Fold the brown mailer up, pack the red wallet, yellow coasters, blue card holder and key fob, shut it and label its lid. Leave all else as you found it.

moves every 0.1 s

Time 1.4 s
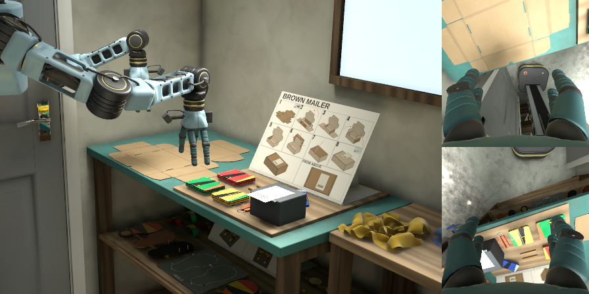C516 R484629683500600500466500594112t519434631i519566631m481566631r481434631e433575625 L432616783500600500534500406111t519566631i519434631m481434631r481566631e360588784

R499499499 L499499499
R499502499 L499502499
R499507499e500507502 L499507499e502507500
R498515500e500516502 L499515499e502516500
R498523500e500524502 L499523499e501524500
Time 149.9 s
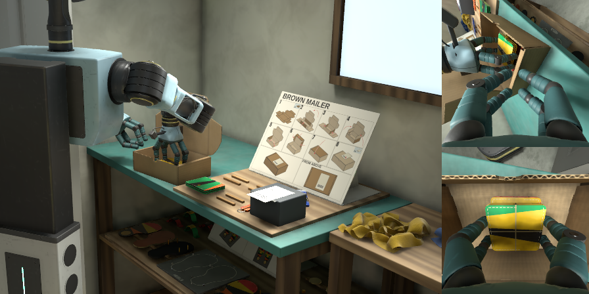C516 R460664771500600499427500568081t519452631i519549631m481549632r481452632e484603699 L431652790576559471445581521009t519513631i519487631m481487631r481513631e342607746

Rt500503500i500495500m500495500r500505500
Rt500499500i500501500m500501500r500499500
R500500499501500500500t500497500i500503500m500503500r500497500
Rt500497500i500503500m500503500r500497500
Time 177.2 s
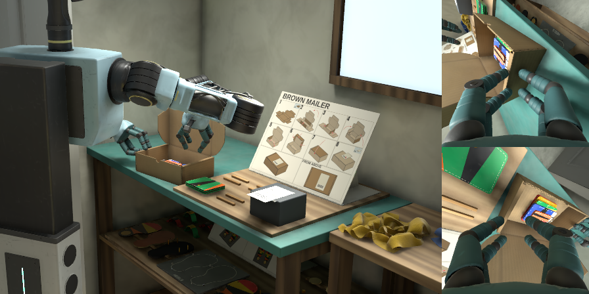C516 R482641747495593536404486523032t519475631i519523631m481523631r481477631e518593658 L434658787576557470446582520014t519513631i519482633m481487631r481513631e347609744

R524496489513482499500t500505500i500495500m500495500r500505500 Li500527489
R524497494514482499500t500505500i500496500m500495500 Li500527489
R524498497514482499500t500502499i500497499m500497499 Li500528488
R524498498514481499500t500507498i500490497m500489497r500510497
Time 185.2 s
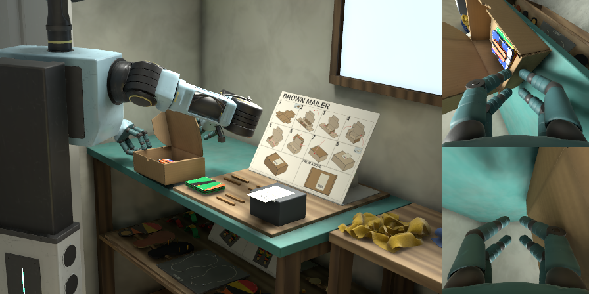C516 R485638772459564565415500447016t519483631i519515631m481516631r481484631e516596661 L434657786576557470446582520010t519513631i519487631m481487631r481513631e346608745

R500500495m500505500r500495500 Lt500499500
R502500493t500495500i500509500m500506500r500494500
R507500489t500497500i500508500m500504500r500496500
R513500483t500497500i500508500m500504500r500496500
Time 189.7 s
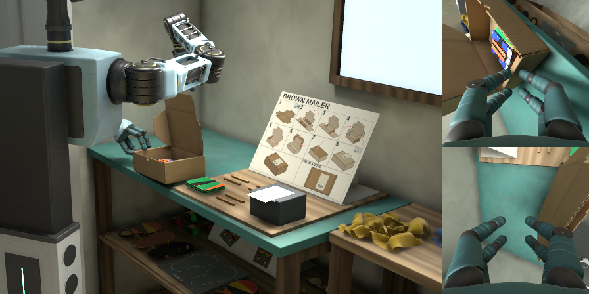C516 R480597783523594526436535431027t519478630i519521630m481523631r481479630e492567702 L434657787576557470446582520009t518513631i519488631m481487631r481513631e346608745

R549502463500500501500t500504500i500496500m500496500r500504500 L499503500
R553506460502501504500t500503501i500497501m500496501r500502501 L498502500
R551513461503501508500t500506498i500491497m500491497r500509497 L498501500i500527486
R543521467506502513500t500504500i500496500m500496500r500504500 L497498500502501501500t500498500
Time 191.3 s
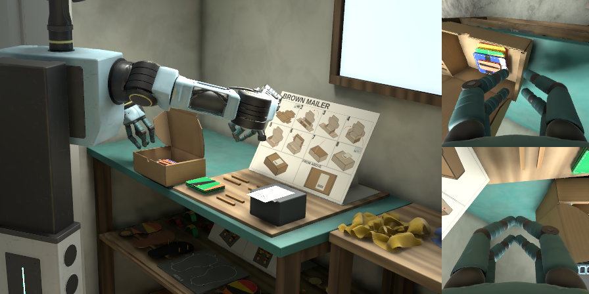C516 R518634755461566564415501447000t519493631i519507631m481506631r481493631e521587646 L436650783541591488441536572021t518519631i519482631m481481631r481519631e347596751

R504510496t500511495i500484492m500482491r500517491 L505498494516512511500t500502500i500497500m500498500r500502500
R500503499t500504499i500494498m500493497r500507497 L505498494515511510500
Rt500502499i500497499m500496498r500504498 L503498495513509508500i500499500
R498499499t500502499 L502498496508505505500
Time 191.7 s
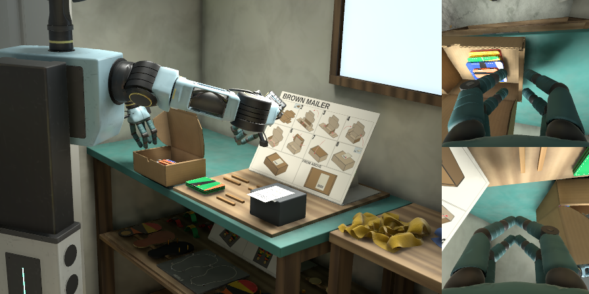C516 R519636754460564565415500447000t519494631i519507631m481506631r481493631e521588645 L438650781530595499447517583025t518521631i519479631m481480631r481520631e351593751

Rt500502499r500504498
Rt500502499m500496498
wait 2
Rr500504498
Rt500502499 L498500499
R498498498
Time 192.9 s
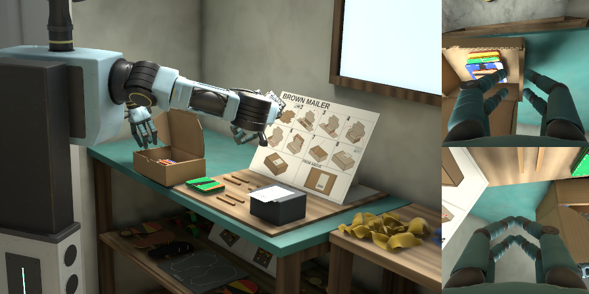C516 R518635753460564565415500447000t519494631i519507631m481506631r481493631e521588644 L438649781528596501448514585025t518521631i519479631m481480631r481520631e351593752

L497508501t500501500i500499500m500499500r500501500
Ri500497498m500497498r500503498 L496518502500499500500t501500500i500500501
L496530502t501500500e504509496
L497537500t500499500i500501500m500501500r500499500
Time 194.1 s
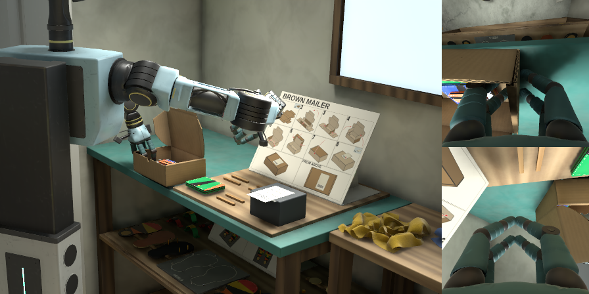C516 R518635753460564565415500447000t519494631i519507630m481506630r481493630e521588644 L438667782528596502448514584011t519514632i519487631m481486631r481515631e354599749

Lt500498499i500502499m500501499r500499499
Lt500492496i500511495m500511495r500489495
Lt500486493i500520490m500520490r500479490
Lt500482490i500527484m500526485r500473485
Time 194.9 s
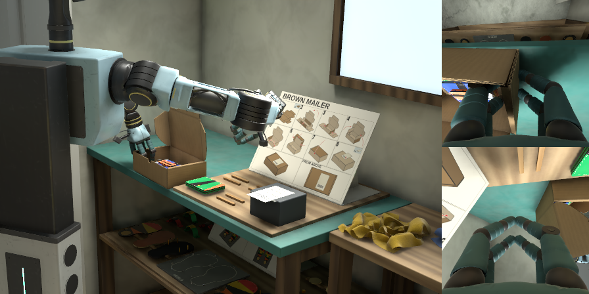C516 R518635753460564565415500447000t519494631i519507630m481506630r481493630e521588644 L437667783527596503444514582002t519510629i519491630m481491629r481510629e353599749

L493498506500493500500m500533477
L493498506500492500500i500534476
L493499505500492500500
L494499504500492499500
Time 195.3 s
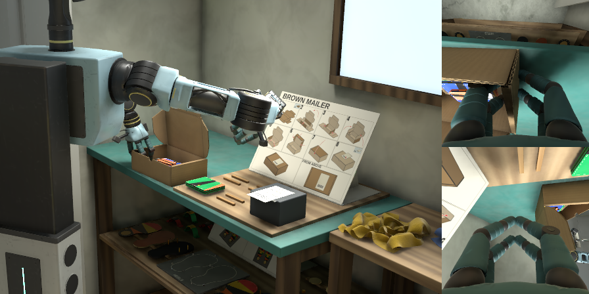C516 R518635754460564565415500447000t519494631i519507630m481506630r481493630e521588644 L435667785527596506437513576002t519510629i519491630m481491629r481510629e352599749

L497499502500492499500
L499499501500492499500t500484492i500527483m500526484r500475485
Lt500494498i500510496m500510496r500491496
L499499499500497500500t500501500i500499500m500499500r500501500
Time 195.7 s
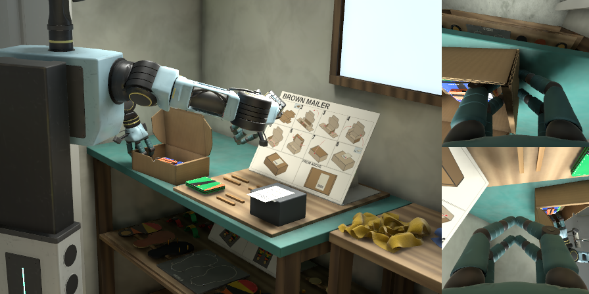C516 R518635754460564565415500447000t519494631i519507630m481506630r481493630e521588644 L434667786527596508431513571004t519510630i519490630m481490630r481510630e351599749

L499498499t500503500i500497500m500497500r500503500
Lt500504500i500496500m500496500r500504500
hold
hold
Lt500502500i500496500m500497500r500503500
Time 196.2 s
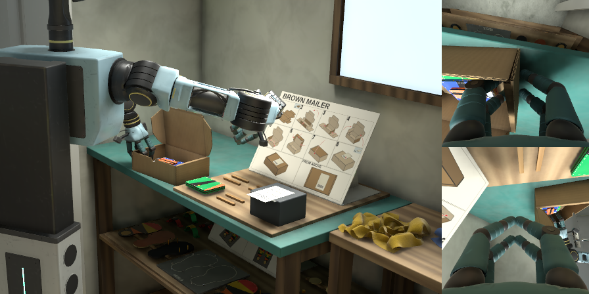C516 R518635753460564565415500447000t519494631i519507630m481506630r481493630e521588644 L435667786526596508430513571012t519515630i519486630m481485630r481514630e352599749

Lt500503501m500497501r500503501
Lt500503501i500496501m500497501r500503501
Lt500503501m500497501r500503501
hold
Li500499500
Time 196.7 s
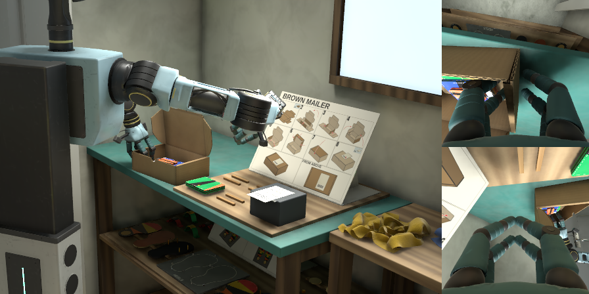C516 R518635753460564565415500447000t519494631i519507630m481506630r481493630e521588644 L435667786526596508430513571021t519519631i519481631m481481631r481519631e352599749

hold
R498499500 Lt500502500i500498500m500498500r500502500
R496499500 L500499499501500501500
R494500500 L501499499502500502500t500504500i500496500m500496500r500504500
R491501501 L502499498503499503500i500497500
R489502501501501500500 L503499498504499503500t500504500i500496500m500496500r500505500
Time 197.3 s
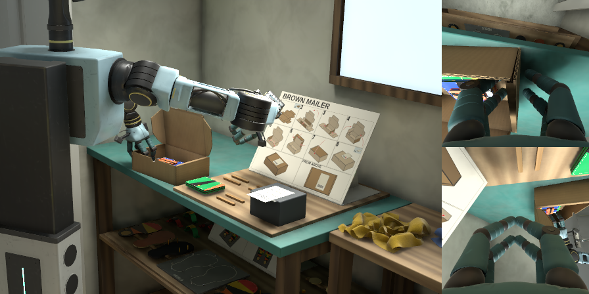C516 R517636754460564565415500447000t519494631i519507630m481506630r481493630e521588644 L435667786524597510430511571028t519522631i519478631m481478631r481522631e353599749

R488502502 L503499497504499504500i500497500m500497500
R488502501 L503499498504499504500t500504500i500496500m500496500r500504500
R488502501 L503500498504499504500
R488503502 L503502498504499504500
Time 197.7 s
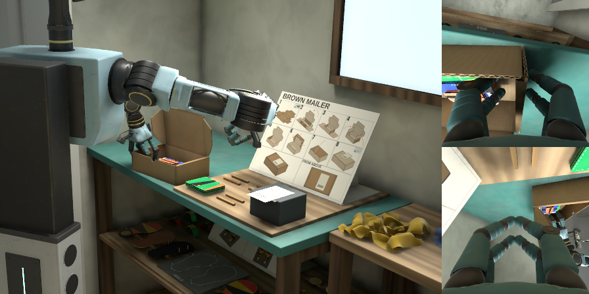C516 R513637755460564566415500448000t519494631i519507630m481506630r481493630e521588644 L437667785519597515429504570036t519527631i519474631m481474631r481526631e356598749

R485502504 L502506498
R482502505 L500511498
R478501506500501500500 L499513499
R476500507 L498512499
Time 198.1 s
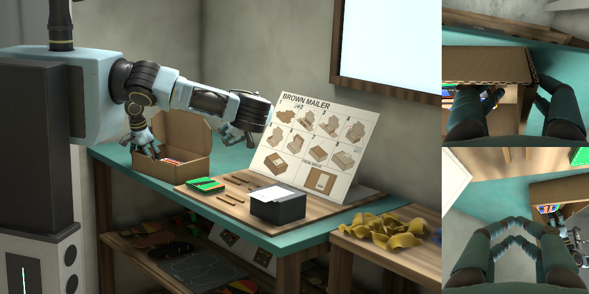C516 R508638756460564566414500448000t519494631i519507630m481506630r481493630e521589645 L438669785517597517428501570036t519527631i519474630m481474631r481527631e358599748

R478499504t500500499i500499499m500500499r500501499 L498512500
R483499501t500494500i500505500m500506500r500495500 L497511500501500501500i500497502
R486500498t500491501i500509501m500510501r500491501
R487500497t500492501m500510501r500491501 Li500496503
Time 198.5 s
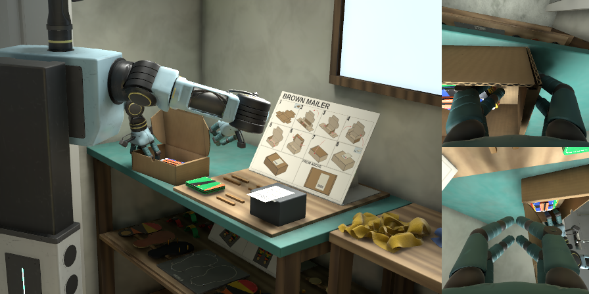C516 R501637757461564566414500449006t519489631i519511630m481510630r481489630e521589645 L438669785518597516428502570035t519527631i519476629m481474631r481527631e359599748

R487500497t500493501i500508501m500511501r500492501
R488500498t500494500i500506500m500511500r500493500 Li500495503
R489499500t500495500i500505500m500510500r500495500 Lt500499500i500494504
R490499502t500495500i500506500m500509500r500495500
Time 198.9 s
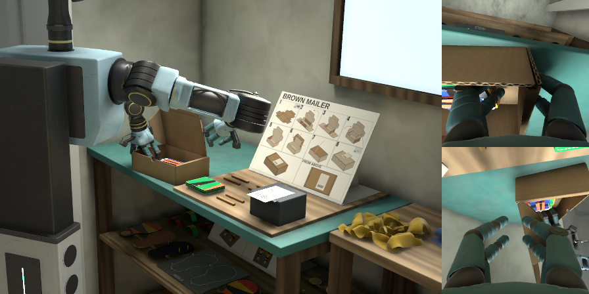C516 R498638756461564566414500449022t519481631i519519631m481521631r481480631e521589644 L438669785518597516428502569035t519527631i519475629m481474631r481527631e359599748

R490499503t500496500m500508500r500496500
R490500503t500495500i500506500m500509500r500495500 Li500493504
R489500504m500509500 Li500492504
R488500505t500495500i500505500m500512500r500495500 Lt500501500i500491505
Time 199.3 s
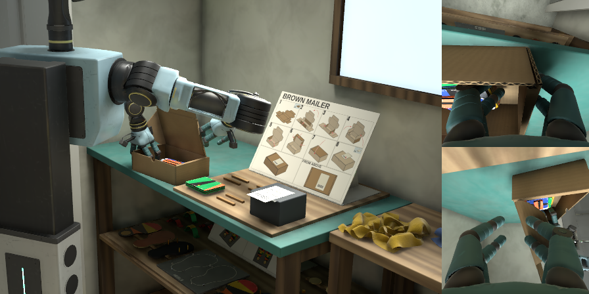C516 R495637756461564566414500449034t519475631i519525631m481524630r481475631e521590645 L438669785518597515428502570034t519526631i519476630m481473631r481527631e359599748

R485500508i500504500m500513501r500496500
R481500511m500514502 Li500490504
R477500516m500516503 Li500489504
R475502520499500500500t500501500i500499500m500510503r500501500 Li500486504
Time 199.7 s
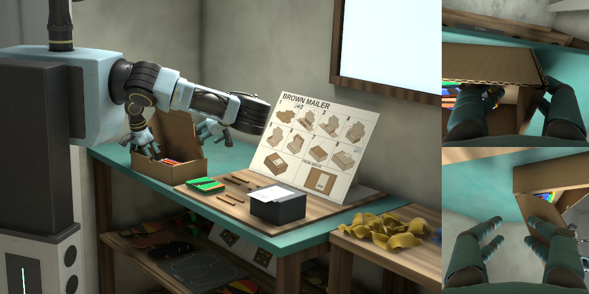C516 R491637759460563566414500448039t519472631i519527631m481525629r481472631e520591648 L437669784518597516428502570032t519528631i519479630m481474631r481527631e358599748

R479502521t500505499i500493499m500498501r500507499 Lt500499500i500484504
R485501519t500509498i500490498m500485498r500512498 Lt500498500i500483504
R489502516t500513497i500486496m500478495r500519495e497504515 Lt500499500i500483504
R490502515t500512497i500488496m500480495r500517495e498501514 Li500482504
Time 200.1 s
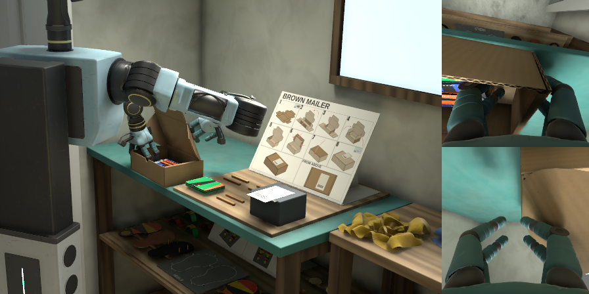C516 R485637764459564565415500447017t519480630i519514628m481518629r481482629e519594654 L437669784518597516429502570033t519528631i519478630m481474631r481527631e358599748

R491503515t500512497i500487495m500483494r500516494e498501512 Li500481504
R491503514t500506499i500495499m500493498r500507498e497503510 Li500479504
R494504512t500494503i500514506m500510505r500490505 Lt500498500i500478504
R498502509t500494503i500513506m500510505r500490505 Lt500499500i500478503
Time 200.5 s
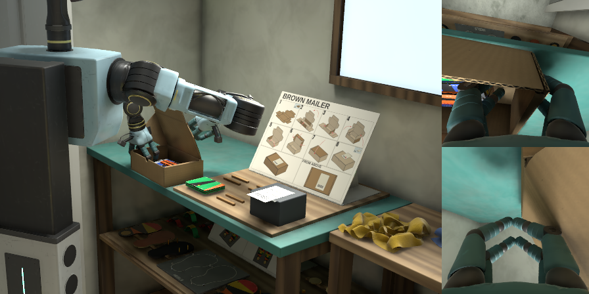C516 R483637769459564565415500447000t519488628i519504626m481508627r481492627e518594658 L436669785518597515429502570034t519527631i519476631m481474631r481527631e358599748

R500502507t500498501i500505503m500503502r500497502 Li500478503
R499502507t500506499i500493498m500492498r500508498
R500502507t500510496i500485493m500484493r500516493 Li500477503
R502501506t500509496i500487494m500486494r500514494
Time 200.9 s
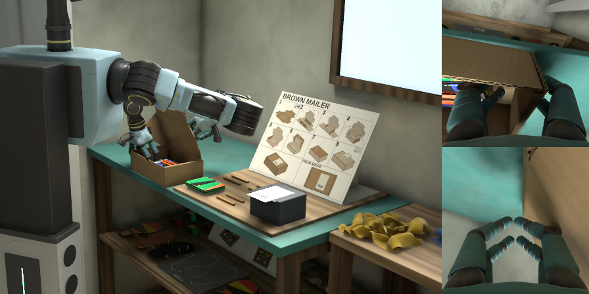C516 R482637771460564565415500448000t519490629i519504627m481507628r481493628e517595660 L436669785518597515429502570034t519527631i519476631m481474631r481527631e358599748

R503501505t500508497i500489495m500487495r500512495 Li500476503
R503501505t500502500i500498500m500497499r500503499
Rt500497502i500505503m500504502r500496502 Li500476503
Rr500497502 Li500475503
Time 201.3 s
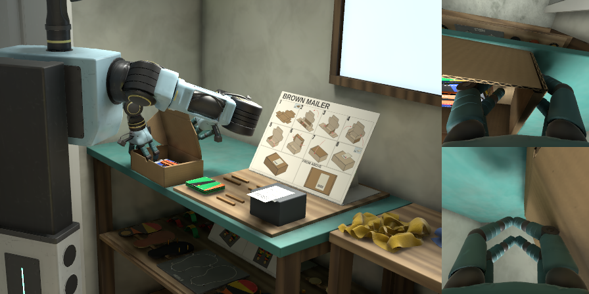C516 R483637772460564566414500448000t519490629i519503628m481507628r481493628e517595661 L436669785517597515429502570035t519527631i519475631m481474631r481527631e358599748

Rm500502501
Rt500504499i500496498m500494498r500505498 Li500474503
Rt500509496i500488494m500487494r500513494
Rt500512495i500484492m500483492r500517492
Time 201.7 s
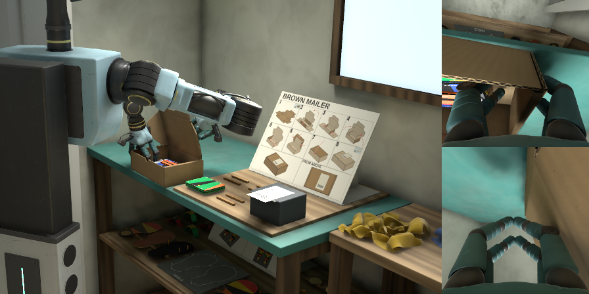C516 R483637772460564566414500448000t519491629i519503628m481506628r481493628e517595661 L436669785517597515429502570035t519527631i519475631m481474631r481527631e358599748

Rt500508497i500489495m500488495r500512495 Li500473502
Rt500501500i500499500m500499500r500502500
Rt500498501i500504501m500503501r500498501
Ri500503501 Li500473502
hold
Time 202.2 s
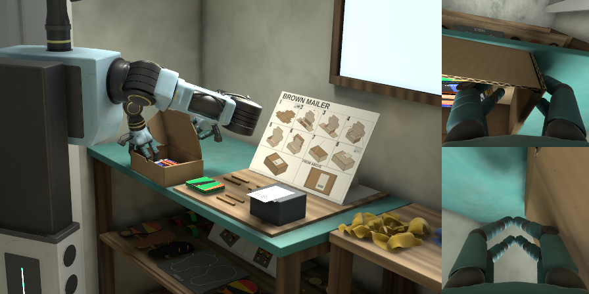C516 R483637772460564566414500449000t519489630i519504629m481508629r481492630e517596661 L436669785517597515429502570035t519527631i519475631m481474631r481527631e358599748

Rt500505498i500494497m500492497r500507497 Li500473502
Rt500511495i500486492m500484492r500515492
Rt500512495i500484491m500483491r500517491 Li500472502
Rt500505498i500494497m500493496r500508496
Rt500498501i500503502m500503501r500498501
Ri500504502
Ri500503501
Rt500502499i500498499m500497499r500503499
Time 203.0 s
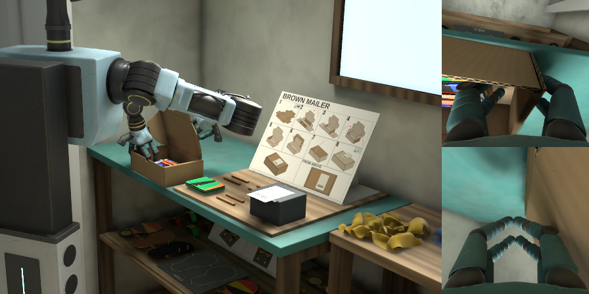C516 R483637772460564566414500449000t519489630i519505629m481508629r481492630e517595661 L436669785517597515429502570036t519527631i519475631m481474631r481527631e358599748

Rt500508496i500490494m500489494r500511494
Rt500512494i500484490m500483490r500517490 Li500471501
Rt500508496i500489493m500488493r500512493
Rt500501500i500499499m500498499r500502499
Rt500497501i500504501m500503501r500497501
Ri500504501r500497501
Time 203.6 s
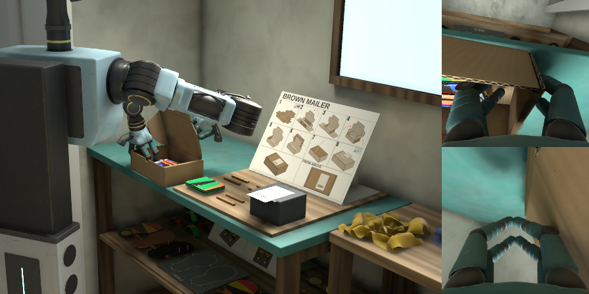C516 R483637772460564566414500449000t519490629i519504628m481507628r481493629e517595661 L436669785517597515429502570037t519527631i519474631m481474631r481527631e358599748

hold
Rt500505498i500494497m500493497r500507497 Li500472502
R501500500t500511495i500486492m500485492r500515492
Rt500512495i500485492m500483492r500517491
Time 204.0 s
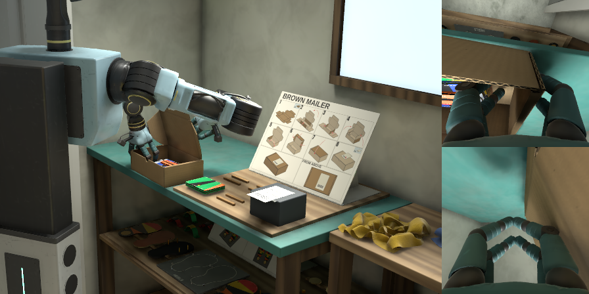C516 R483637772460564566414500448000t519491629i519502627m481505628r481494628e517595661 L436669785517597515429502570037t519527631i519473631m481474631r481527631e358599748

Rt500504498i500494497m500493497r500507497 Li500473502
Rt500497501i500504502m500503502r500497501
hold
Rt500498501
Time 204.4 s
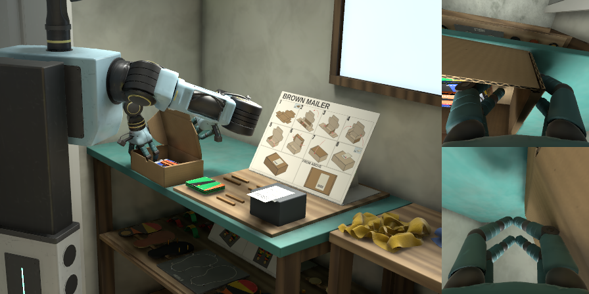C516 R483637772460564566414500449000t519489630i519504629m481508629r481492629e517595661 L436669785517597515429502570037t519527631i519474631m481474631r481527631e358599748

Rt500502500i500499499m500498499r500503499
Rt500508497i500491495m500489494r500512495
Rt500512494i500485491m500483490r500517491
Rt500508496i500489494m500488494r500512494
Rt500501500i500499500m500498499r500501499
Rt500497501i500504502m500503501r500497501 Li500474502
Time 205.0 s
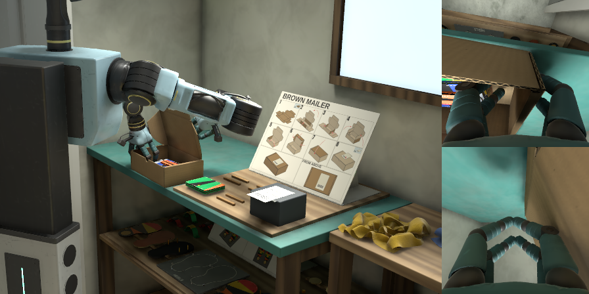C516 R483637772460564566414500449000t519490629i519503628m481506628r481493628e517595661 L436669785517597515429502570037t519527631i519474631m481474631r481527631e358599748

Rr500497501
hold
Rt500505498i500495497m500493497r500507497
Rt500511495i500487492m500485492r500515492
Rt500512495i500485491m500483491r500517491
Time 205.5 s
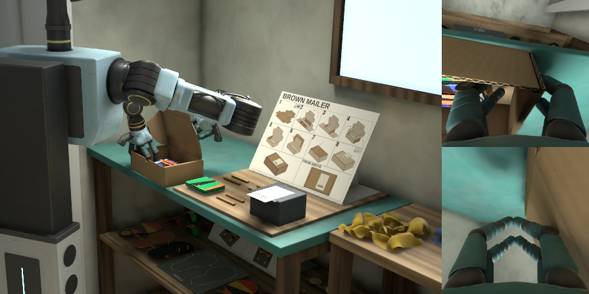C516 R483637772460564566414500449000t519490629i519503628m481506628r481493628e517595661 L436669785517597515429502570036t519527631i519474631m481474631r481527631e358599748

Rt500504499i500494497m500493497r500507497
Rt500497502i500504502m500503502r500497502
Rt500497501r500497501
Rm500502501 Li500475502
Rt500502499i500499499m500497499r500503499
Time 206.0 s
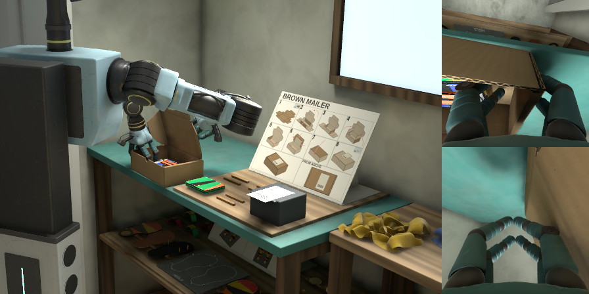C516 R483637772460564566414500449000t519489630i519505629m481508629r481492629e517595661 L436669785517597515429502570036t519527631i519474631m481474631r481527631e358599748

Rt500508496i500490494m500489494r500511494
Rt500512495i500484491m500483491r500517491
Rt500508497i500489494m500488494r500512494 Li500475503
Rt500501500i500499500m500498499r500502500
Rt500498501i500504502m500503501r500497501
Rt500498501r500497501
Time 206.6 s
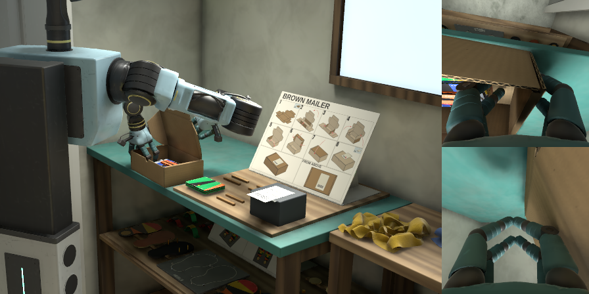C516 R483637772460564566414500449000t519490629i519503628m481507629r481493629e517595661 L436669785517597515429502570036t519527631i519474631m481474631r481527631e358599748

hold
Rt500505498i500495497m500493497r500507497
Rt500510495i500487492m500485492r500515492 Li500474502
Rt500511494i500485491m500483491r500517491
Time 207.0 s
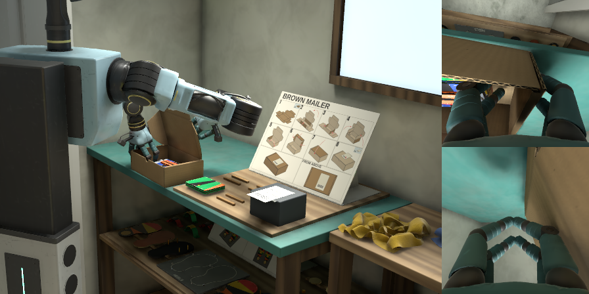C516 R483637772460564566414500449000t519492628i519502627m481505628r481494628e517595661 L436669785517597515429502570036t519527631i519474631m481474631r481527631e358599748

Rt500504498i500494497m500493497r500507497
Rt500497501i500504501m500503501r500497501
R502502501
R503502501t500498501i500504501 Li500473502
R503502501t500501500i500499500m500498500r500502500
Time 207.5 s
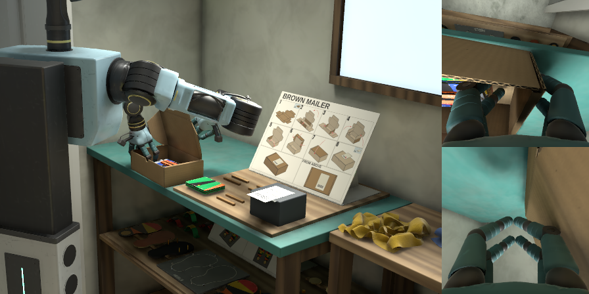C516 R484637772460564566414500449001t519489630i519505628m481508629r481492629e517596661 L436669785517597515429502570036t519527631i519474631m481474631r481527631e358599748

Rt500507497i500490495m500490495r500511495
Rt500512494i500483491m500483491r500517491
Rt500509496i500488494m500487493r500513493
Rt500502500i500499500m500497499r500503499
Rt500498501i500504502m500503501r500497501
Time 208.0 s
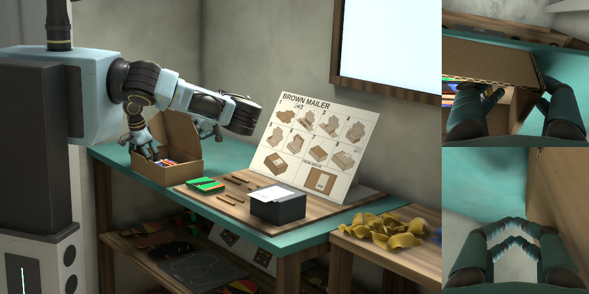C516 R484638772460564566414500449000t519490629i519503628m481506628r481494628e517596661 L436669785517597515429502570036t519527631i519474631m481474631r481527631e358599748

Rt500498501r500497501 Li500472502
Ri500503501
Rt500502499i500499499m500497499r500503499
R501501500t500508497i500490495m500488495r500511495 Li500472501
Rt500512495i500484491m500483491r500517491 L503512499
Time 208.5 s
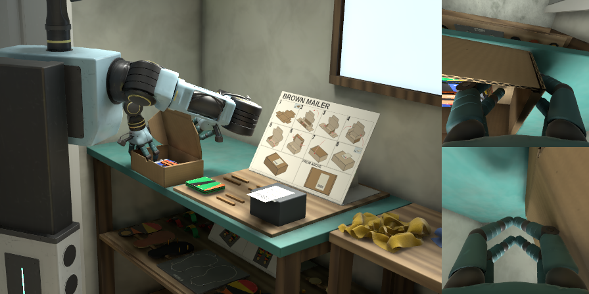C516 R484638772460564566414500449000t519491629i519503628m481505628r481494628e517596661 L436669785517597515429502570036t519527631i519474631m481474631r481527631e358599748

Rt500508497i500489494m500488494r500512494
Rt500501500i500499499m500498499r500502499
Rt500497501i500504501m500503501r500497501
Rm500503501
hold
R501501499t500505498i500494497m500493497r500507497
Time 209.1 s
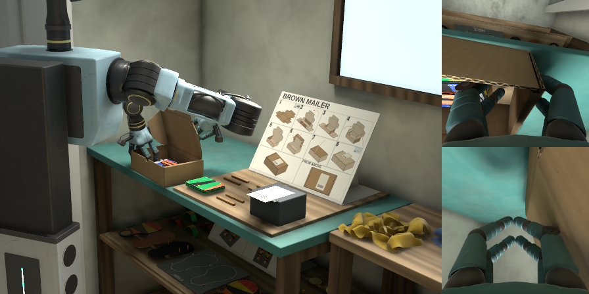C516 R484638773460564566414500449000t519489630i519505628m481508629r481492629e517596661 L436669785517597515429502570037t519527631i519473631m481474631r481527631e358599748

R501501498t500508497i500490495m500488495r500512495 Li500473502
Rt500511495i500486492m500484492r500516492
Rt500504498i500496498m500494497r500506497
Rt500498501i500504502m500503501r500497501
Ri500505502
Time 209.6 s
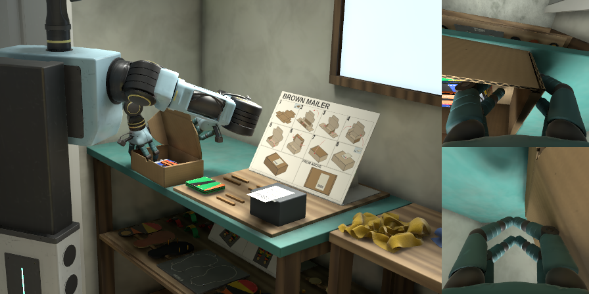C516 R484638772461564566414500449000t519490629i519503628m481506629r481493628e517596661 L436669785517597515429502570037t519527631i519473631m481474631r481527631e358599748

Rt500498501
Rt500502499i500499499m500497499r500503499 Li500474502
Rt500508497i500490495m500489495r500512495
Rt500512494i500484491m500483491r500517491
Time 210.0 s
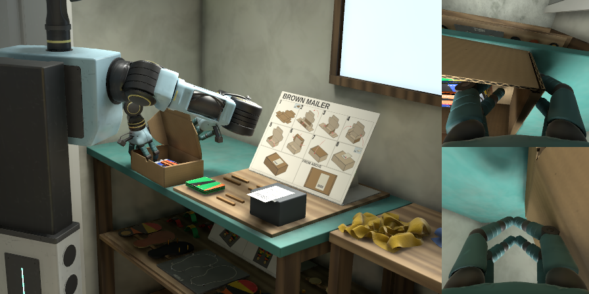C516 R484638772461564566414500449000t519491629i519503628m481506629r481494628e517596661 L436669785517597515429502570037t519527631i519473631m481474631r481527631e358599748

Rt500508496i500489494m500488494r500512494
Rt500501500i500499500m500498499r500502499
Rt500497501i500504501m500503501r500497501
Rt500497501i500504501r500497501
hold
Rt500505498i500495497m500493497r500507497 Li500475502
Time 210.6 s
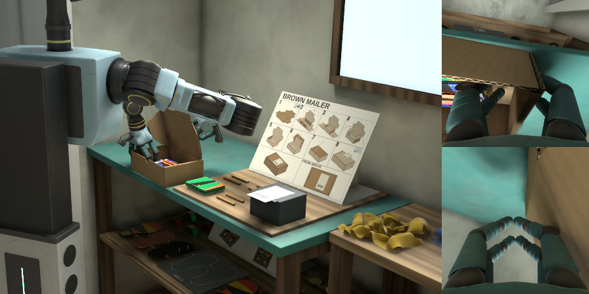C516 R484638772461564566414500449000t519489630i519505628m481508629r481492629e517596661 L436669785517597515429502570037t519527631i519473631m481474631r481527631e358599748

Rt500511495i500487492m500485492r500515492
Rt500512495i500485492m500483491r500517491
Rt500507497i500490495m500488494r500511494
Rt500499500i500500501m500499499r500501499
Rt500497501i500505502m500503501r500497501 Li500475503
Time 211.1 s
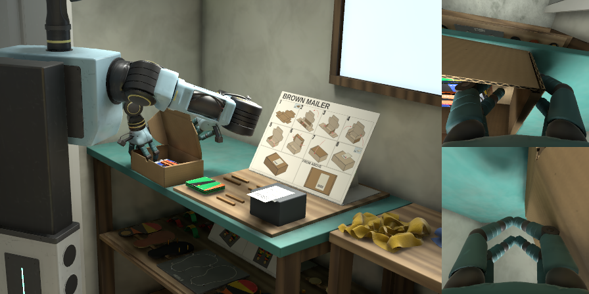C516 R484638772461564566414500449000t519490629i519504628m481506628r481493628e517596661 L436669785517597515429502570037t519527631i519474631m481474631r481527631e358599748

Rt500497501m500503501r500497501
Ri500503501
Rt500505498i500495497m500493497r500507497
Rt500511495i500486492m500485492r500515492 Li500475502
Rt500512494i500485491m500483491r500517491
